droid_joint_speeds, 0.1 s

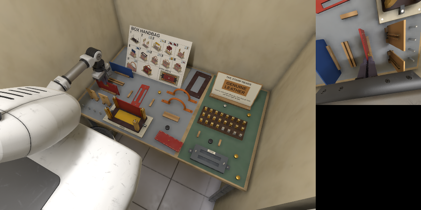R joints -85 89 91 88 91 89 87, 670 366 95, 0 -1 -100, -100 0 0, 3. Torso joints 673. Base. Camera 142 -304 1007, 47 27 -84, 44 -89 -4

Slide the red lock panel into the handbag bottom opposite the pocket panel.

[-0.01, 0.23, -0.21, 0.02, -0.22, 0.22, -0.02, 1.00, 0.001, 0.000, 0.000, 0.00]
